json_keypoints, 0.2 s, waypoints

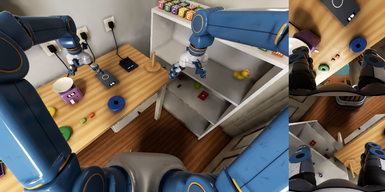R 485 -182 249, 0 0 -100, 0 100 0, 115, tips 0 -72 116, 15 70 117, -15 70 117. L 535 307 207, 0 0 -100, 0 -100 0, 115, tips 0 72 116, 15 -71 117, -15 -71 117. Camera 90 -14 641, 57 4 -82, 5 -100 -1
{"right": {"points": [484.6, -182.2, 369.2, 484.4, -249.5, 249.1, 484.6, -114.9, 249.2], "thumb": [0.0, -71.6, 115.8], "index": [15.3, 70.4, 117.4], "middle": [-15.3, 70.4, 117.4]}, "left": {"points": [535.4, 306.9, 326.9, 535.3, 239.8, 206.8, 535.3, 374.4, 207.1], "thumb": [0.0, 71.9, 115.6], "index": [15.2, -70.6, 117.3], "middle": [-15.2, -70.6, 117.3]}}

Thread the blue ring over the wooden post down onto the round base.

{"right": {"points": [484.4, -182.2, 354.2, 484.3, -249.6, 234.3, 484.5, -115.0, 234.2]}, "left": {"points": [535.4, 307.2, 312.1, 535.4, 240.1, 192.0, 535.4, 374.7, 192.2]}}
